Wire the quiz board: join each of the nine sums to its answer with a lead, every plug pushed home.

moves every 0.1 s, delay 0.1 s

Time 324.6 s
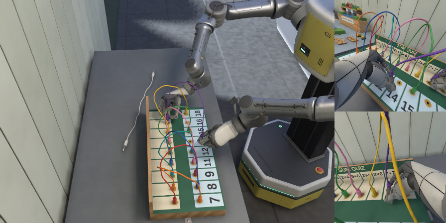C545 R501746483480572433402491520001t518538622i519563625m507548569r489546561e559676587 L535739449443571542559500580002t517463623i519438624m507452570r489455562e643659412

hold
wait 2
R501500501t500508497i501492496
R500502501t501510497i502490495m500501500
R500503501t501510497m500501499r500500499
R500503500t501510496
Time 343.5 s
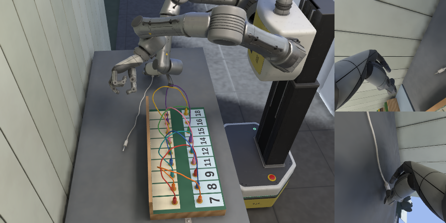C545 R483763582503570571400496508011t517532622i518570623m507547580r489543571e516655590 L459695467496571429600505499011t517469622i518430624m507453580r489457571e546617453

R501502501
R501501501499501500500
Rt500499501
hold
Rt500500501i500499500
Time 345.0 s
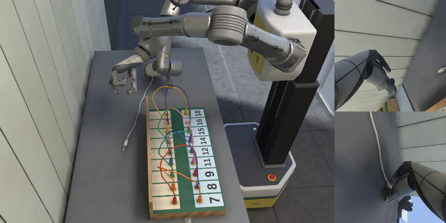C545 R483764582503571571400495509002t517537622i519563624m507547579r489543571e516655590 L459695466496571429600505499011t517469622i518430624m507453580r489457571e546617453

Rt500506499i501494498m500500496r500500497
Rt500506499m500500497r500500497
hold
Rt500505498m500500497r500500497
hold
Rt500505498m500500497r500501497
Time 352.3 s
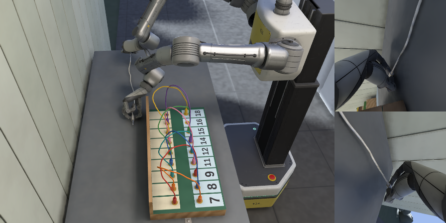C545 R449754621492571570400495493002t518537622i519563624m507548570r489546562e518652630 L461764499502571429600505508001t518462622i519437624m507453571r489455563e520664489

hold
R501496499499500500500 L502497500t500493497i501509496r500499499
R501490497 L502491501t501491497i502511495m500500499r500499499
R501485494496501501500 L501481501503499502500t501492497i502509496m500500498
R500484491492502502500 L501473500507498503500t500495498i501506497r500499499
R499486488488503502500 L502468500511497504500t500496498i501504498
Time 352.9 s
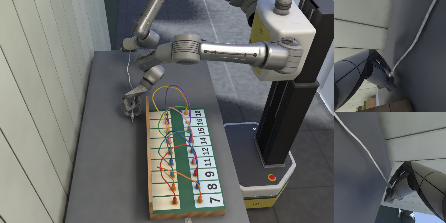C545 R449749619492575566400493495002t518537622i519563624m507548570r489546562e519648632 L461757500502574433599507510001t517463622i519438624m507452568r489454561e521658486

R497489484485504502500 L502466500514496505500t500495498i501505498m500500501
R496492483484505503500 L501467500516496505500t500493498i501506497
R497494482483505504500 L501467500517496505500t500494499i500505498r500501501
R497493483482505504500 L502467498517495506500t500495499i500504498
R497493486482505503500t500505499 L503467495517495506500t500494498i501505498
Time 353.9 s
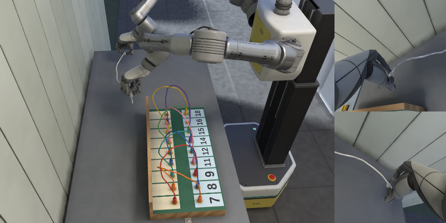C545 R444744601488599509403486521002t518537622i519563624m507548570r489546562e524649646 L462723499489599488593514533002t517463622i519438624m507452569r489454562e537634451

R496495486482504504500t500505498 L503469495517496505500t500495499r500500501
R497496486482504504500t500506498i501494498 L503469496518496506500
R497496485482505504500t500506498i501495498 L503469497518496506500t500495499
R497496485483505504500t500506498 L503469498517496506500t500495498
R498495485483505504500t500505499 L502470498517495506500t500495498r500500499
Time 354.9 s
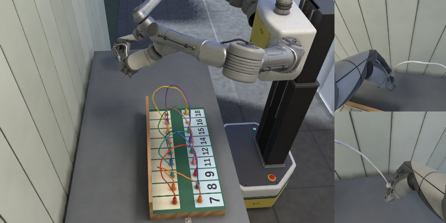C545 R438739582471582451411495545002t518537622i519563624m507548570r489546562e527661656 L463691500466582546584505554002t517463622i519438624m507452570r489454562e558632425

R500496487487503503500t500506498i501494498 L511490497513497505500
R500497490490503503500t500505498i501495498 L511495498510498503500
R500498493492502502500t500505498e498508498 L511498498507499502500
R500498496495501501500t500505499 L508500499504499502500
R501499498t500505499 L504500500
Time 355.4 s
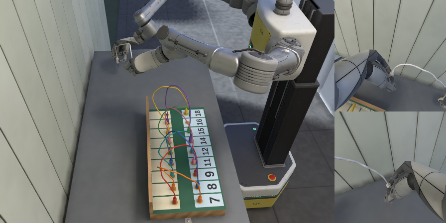C545 R438737576465571438413500549002t517537622i519562624m507548570r489546562e527666657 L468688499459571557582500558002t517463622i519438624m507452570r489454563e564634419

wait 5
R501499501
hold
hold
hold
B497500502
B488499508
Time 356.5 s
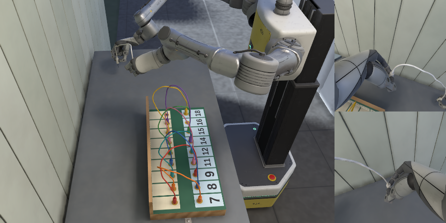C545 R438737576465571438413500549002t517537622i519562624m507548570r489546562e527666657 L468688499459571557581500558002t517463622i519438624m507452570r489454563e564634419

B476498517
B464497525
B453496532
R504497500 B445495538
B440494542
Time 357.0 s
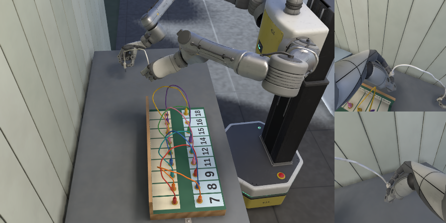C545 R454737562471571436409500541002t517537622i519562624m507548570r489546562e538666649 L491688487454571554576500565002t517463622i519438624m507452570r489454563e599634416

B438494544
B439494543
B441495541
B447495537
B455496531
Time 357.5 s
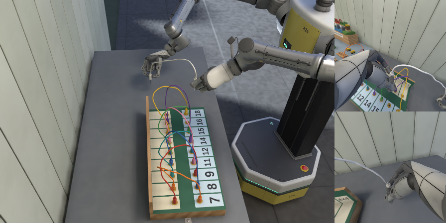C545 R487737539482571432404500526002t517537622i519562624m507548570r489546562e555666638 L536688471446571546565500576002t517463622i519438624m507452570r489454563e652634418

B466497524
B478498516
B490499507
hold
hold
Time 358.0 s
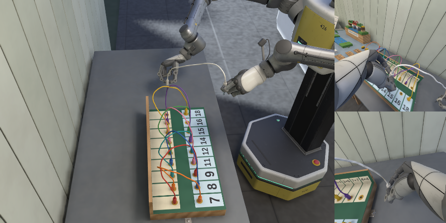C545 R501737532486571431402500520002t517537622i519562624m507548570r489546562e561667635 L554688467443571542560500580002t517463622i519438624m507452570r489454563e669635421

hold
L504497501500500500500
hold
hold
hold
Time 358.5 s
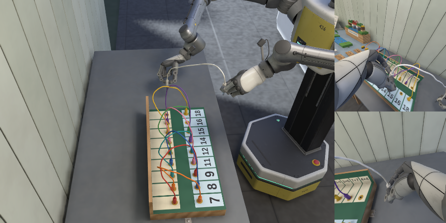C545 R501737532486571431402500520002t517537622i519562624m507548570r489546562e561666636 L554688467443571542560500580002t517463622i519438624m507452570r489454563e669634421

hold
hold
hold
R501493501 L502504500
R500488501 L502511500
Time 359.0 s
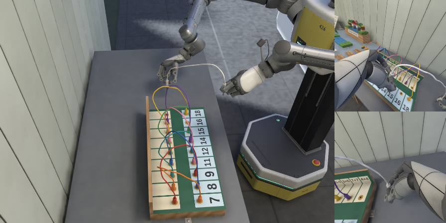C545 R501737532486571431402500520002t517537622i519562624m507548570r489546562e561666636 L554688467443571542560500580002t517463622i519438624m507452570r489454563e669635421

R499481501 L502520500
R498479501 L501527499
R496491503 L501535498
R494507502 L502542498
R495519492 L502545498e488520497
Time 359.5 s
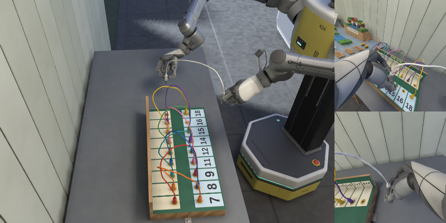C545 R499730533486571431402500520002t517537622i519562624m507548570r489546562e562663637 L554703466443571542560500580002t517463622i519438624m507452570r489454563e666643419

R499523480 L502545498i500504498
R503517470t501506498i500495498 L502546498t501494498i501505498r500500499
R504508463500500501500t501507498i500494498m500500499 L502545497t501495498i501504498m500500499
R505503460t502508497i501493497m500501499r500501499 L496543497i501505498
R505501460t501507498i501494498m500501498e498506460 L487538497t500495499e479526504
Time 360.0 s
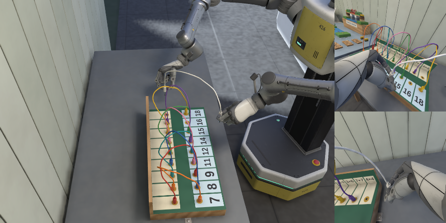C545 R499739518486571431402500520001t518538622i519563624m507548570r489546562e558671621 L554729465444571542560500580002t518463622i519437624m507452570r489454562e659657418

R504500464t501506498i501495498 L477525498e474517509
R503499469m499500500 L470512498500499500500t501494498i501506497
R503499476t501505498m500500501 L471504499t501493497i501507497r500499499
R503499481r500499501 L477500500t501492497i501508497m500500499
R503499486 L484498500t501491497i502509496
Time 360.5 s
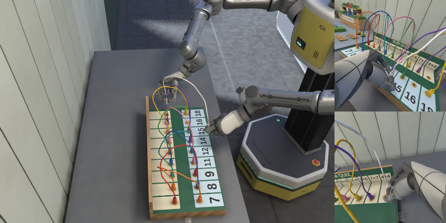C545 R500740501486571431402500520002t518538622i519563624m507549569r489547561e559672606 L540739463443571542559499580002t518463622i519438624m507452569r489454561e648663423

R502498490m500499501 L489498499t501492498i502508497r500500499
R501498494 L493499500t501495498i501504498
R501499497 L496499501r500500501
L498499501m500500501r500501501
R502499500 Lt500495499r500501502
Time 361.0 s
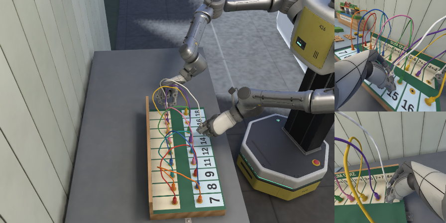C545 R500740496486571431402500520001t518537622i519563624m507548570r489546562e559673602 L535739463443571542559500581002t518463622i519437624m507452568r489454561e645663424

Lm500500502
hold
hold
hold
hold
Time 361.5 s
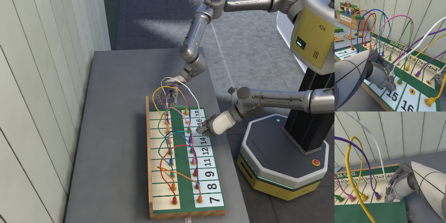C545 R500740496486571431402500520001t518537622i519563624m507548570r489546562e559673602 L535739463443571542559500581002t518463622i519437624m507452570r489454562e645663424

L500499501
L500499502
hold
hold
hold
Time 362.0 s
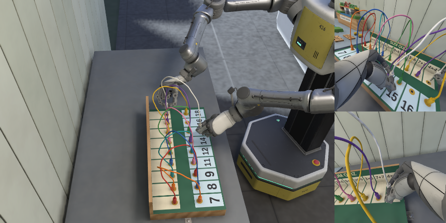C545 R500740496486571431402500520001t518537622i519563624m507548570r489546562e559673602 L535739463443571542559500581002t518463622i519437624m507452570r489454562e645663424

R501501502499500499500t501506498
R500504502
R500505502498500498500m500501499
R501505502i501494497r500501499
R501504502499500499500
R501503501
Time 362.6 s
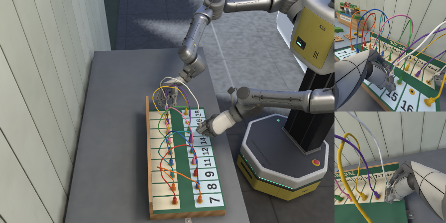C545 R500743496488570429402503520002t518538622i519563624m507548569r489546561e559675603 L535739463443571542559500581002t518463622i519437624m507452570r489454562e645663424

R501504501
R501504501
R501504501
R501503501
hold
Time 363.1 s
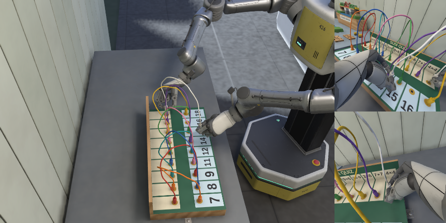C545 R500745496488569429402503520002t518538622i519562624m507549569r489547561e559677602 L535739463443571542559500581002t518463622i519437624m507452570r489454562e645663424

R501500501
hold
hold
hold
R501502501t501509497i501492496
R501504501t501510497i502491496
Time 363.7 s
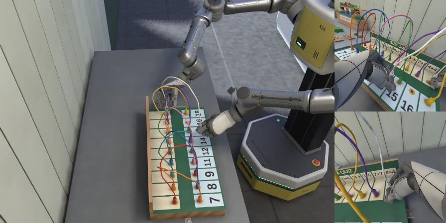C545 R500746496488569429402503520002t518538622i519562624m507549569r489547561e559678602 L535739463443571542559500581002t518463622i519437624m507452570r489454562e645663424

R501504501m500500499
R500503501t501512496i502490495
R501504501t502514495i502487494r500500499
R502504500t502516494i502486493
R502505500t502518493i503484492
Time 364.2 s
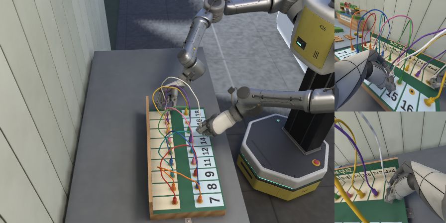C545 R500747496488569429402503520001t518538622i519562623m507549568r489547561e559679602 L535739463443571542559500581002t518463622i519437624m507452570r489454562e645663424

R500505501t502520492i503482491
Rt503522491i502481489
Rt503522491
Rt503523490i502482490
Rt503523489
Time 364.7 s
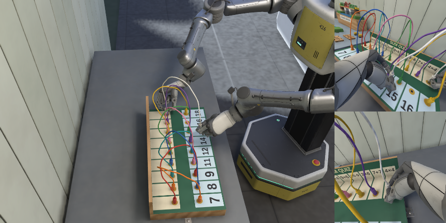C545 R500748496488569429402503520001t517537623i519560623m507549568r489547560e559679602 L535739463443571542559500581002t518463622i519437624m507452570r489454562e645663425

Rt503523489
Rt503523489
Rt503523489i503483490
Rt503523489
Rt503523489
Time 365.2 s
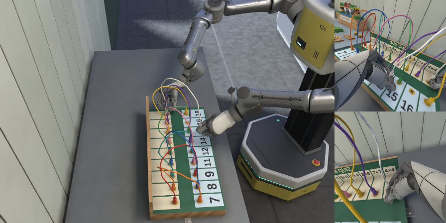C545 R500748496488569429402503520001t518537622i521560623m507549568r489547560e559679602 L535739463443571542559500581002t518463622i519437624m507452570r489454562e645663425

Rt503523490
hold
Rt505531484i503475483
Rt507538477i505469475
R500501499t507539476i506468475
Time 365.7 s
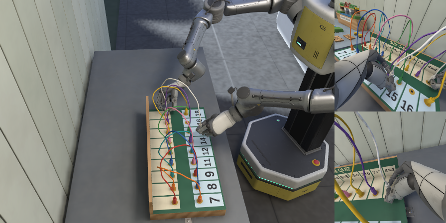C545 R500748496488569429402503520001t518538622i520560623m507549568r489547560e559679602 L535739463443571542559500581002t518463622i519437624m507452570r489454562e645663424

R501504499t507539475
R501507499t507539475
R501510498t507539475
R501511498t507539475 L500500500
R500513498t507539476
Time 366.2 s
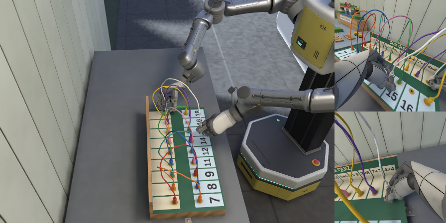C545 R500750497488569429402503520000t518539622i519561623m507549568r489547560e559681602 L535739463443571542559500581002t518463622i519437624m507452570r489454562e645663425

R500514496t506538476
R499515495t505537478i508467473
R499513495t505537478
Rt505534481i507472480
Rt504531483i506476483
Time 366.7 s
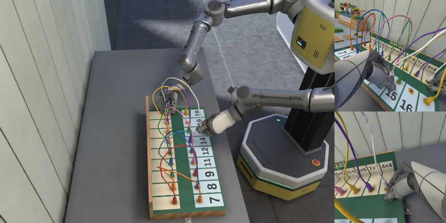C545 R500754498488569429402503520000t519544618i521554618m507548568r489547560e560684601 L535739464443571542559500581002t518463622i519437624m507452570r489454562e645664425

Rt504531484
R501503492t499495504i499505506m500499512r500497511
R501503494t498492504i497513506m500499509r500498508
R501501498t498489503i497516505
R502501501t498487503i498514502m500500502r500500504
Rt497486503i498513502m500500502r500499503
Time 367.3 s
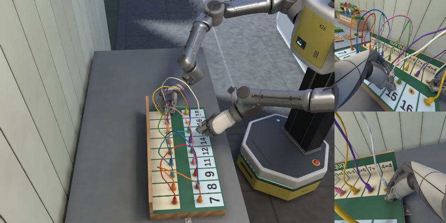C545 R500754498488569429402503520000t518539620i519563622m507547577r489544568e559683602 L535739463443571542559500581002t518463622i519437624m507452570r489454562e645663424

Rt498488503i499510502
Rt498490503i498509502m499500502
Rt498492502
Rt500501500i500499500
Rt501511498i502489497m500500497r500501497
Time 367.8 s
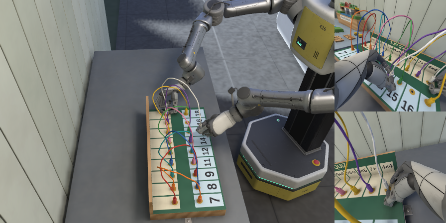C545 R500753498488569429402503520013t516530622i518572623m506547580r489543571e559683602 L535739463443571542559500581002t518463622i519437624m507452570r489454562e645663424

Rt502520494i503481492r500500497
R501502504t502525491i504477489m500500496r500500497
R502498510t498492503i498509504m500500502r500499502
R503493515t497485505r500500503
R504490520t497486504
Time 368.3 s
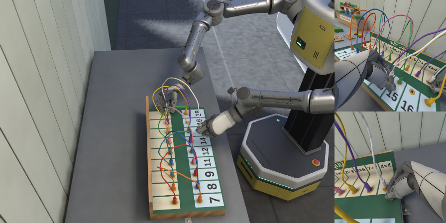C545 R500754500488569429402503520000t518541620i520561620m507547577r489543569e559682606 L534739463443571542559500581002t518463622i519437624m507452570r489454562e645663424

R505490521t499495501m500500502
R504492517t500499500i500501500
R502494511
R501495506
R502496503
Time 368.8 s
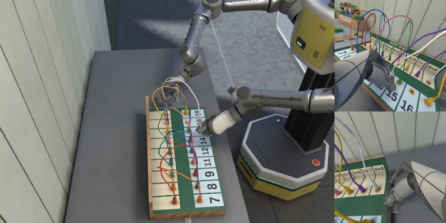C545 R501750509488569429402503520011t516531622i518571624m507547580r489544571e558679614 L535739463443571542559500581002t518463622i519437624m507452570r489454562e645663424

hold
R501498501
hold
hold
R501497497t500499500i500501500
R501495491501500501500e500497486
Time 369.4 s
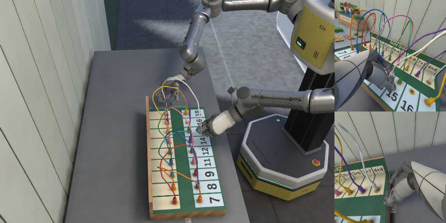C545 R502749509488569429402503520011t516531622i518571623m507547580r489544571e558678614 L535739463443571542559500581002t518463622i519437624m507452570r489454562e645663424

R501495485502500502500e501497480
R500495480e501500476
R499497481501501501500e502503476
R499501484e502505480
R499499487500500501500 Lt501495498e497498502
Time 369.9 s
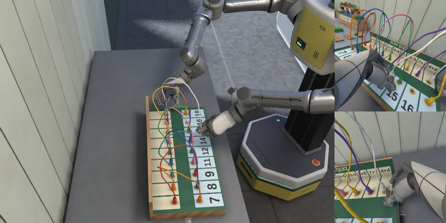C545 R501747499486571431402501520013t516530622i518572624m507547580r489544571e559677604 L535739463443571542559500581002t518463622i519437624m507452570r489454562e645663424

R500502491 Li500504499
R500499495
R501501498
Li501505498
R501499500
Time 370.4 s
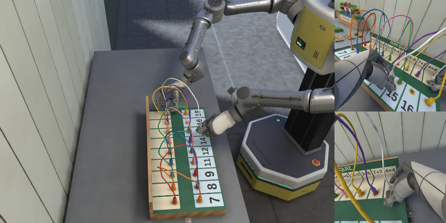C545 R500748495486571431402500520013t516530622i518572624m507547580r489544571e559678600 L535739463443571542559500581002t518462622i519437625m507452570r489454562e645663425

hold
R501499501
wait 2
Rt501504500i500497500
Rt501505500i500495500
Rt501505500
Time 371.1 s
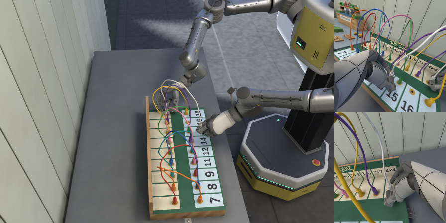C545 R500748495486571431402500520011t517532622i518570624m507547580r489544571e559678600 L535739463443571542559500581002t518462622i519437625m507452570r489454562e645663425

Rt501505500i500495500
Rt501505500i501495500
Rt501505500i501495500
Rt500501500i501495500
Rt501514495i502486493m500500499r500500499
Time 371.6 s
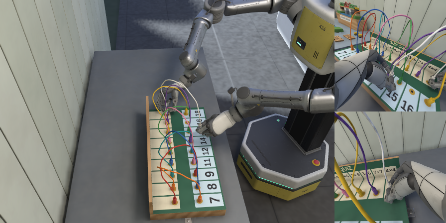C545 R500748495486571431402500520002t517537623i519564625m507547580r489544571e559678600 L535739463443571542559500581002t518462622i519437625m507452570r489454562e645663425

Rt503528486i505474482m500500497r500500497
Rt505539476i508467472m500500496
R501500501t505538477i508468474r500500497
R500503501t506539477i508467474m500500497r500500497
R500505501t505538477m500500497r500500497
R500509501t505538477m500500497r500500497
